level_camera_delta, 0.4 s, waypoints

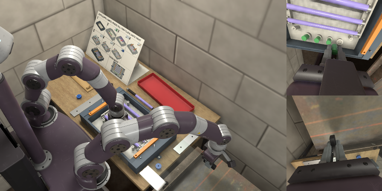R 283 1119 588, -2 100 0, -72 -2 -69, 14. L -120 1129 762, 0 100 2, 70 1 -72, 20. Base. Camera 1241, -1 75 66, 100 1 0

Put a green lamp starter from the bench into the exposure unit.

R500498500498500501494 L512544472499500499490 B500500500
